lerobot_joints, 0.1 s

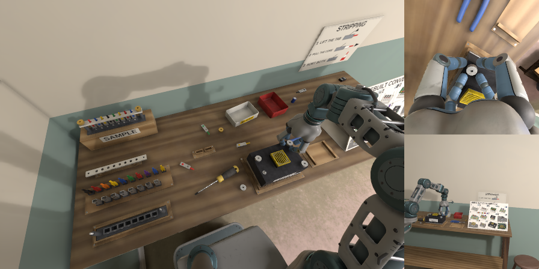R joints -13 -48 28 89 0 63 168, 423 413 104, 0 0 -100, -28 -96 0, 35, tips 0 -27 157, 27 0 157, 0 27 157, -27 0 157. Torso joints 578. Base. Head 70 58. Camera -36 228 696, 18 50 -85, 94 -34 0
{"j1.pos": -13.4, "j2.pos": -48.4, "j3.pos": 27.8, "j4.pos": 89.3, "j5.pos": 0.3, "j6.pos": 63.0, "j7.pos": 167.9, "grip.pos": 22, "thumb_x.pos": 0.0, "thumb_y.pos": -27.3, "thumb_z.pos": 157.4, "index_x.pos": 27.2, "index_y.pos": 0.0, "index_z.pos": 157.3, "middle_x.pos": 0.0, "middle_y.pos": 27.0, "middle_z.pos": 157.3, "ring_x.pos": -27.3, "ring_y.pos": 0.0, "ring_z.pos": 157.3, "t1.pos": 578.0, "forward.pos": 0.0, "left.pos": 0.0, "turn_left.pos": 0.0, "pan.pos": 69.9, "tilt.pos": 58.0}

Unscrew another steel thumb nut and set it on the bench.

{"j1.pos": -13.6, "j2.pos": -48.2, "j3.pos": 27.8, "j4.pos": 89.4, "j5.pos": 0.3, "j6.pos": 62.9, "j7.pos": 169.1, "grip.pos": 16, "thumb_x.pos": 0.0, "thumb_y.pos": -22.4, "thumb_z.pos": 157.4, "index_x.pos": 22.2, "index_y.pos": 0.0, "index_z.pos": 157.3, "middle_x.pos": 0.0, "middle_y.pos": 23.1, "middle_z.pos": 157.3, "ring_x.pos": -23.3, "ring_y.pos": 0.0, "ring_z.pos": 157.3, "t1.pos": 578.0, "forward.pos": 0.0, "left.pos": 0.0, "turn_left.pos": 0.0, "pan.pos": 69.8, "tilt.pos": 58.0}
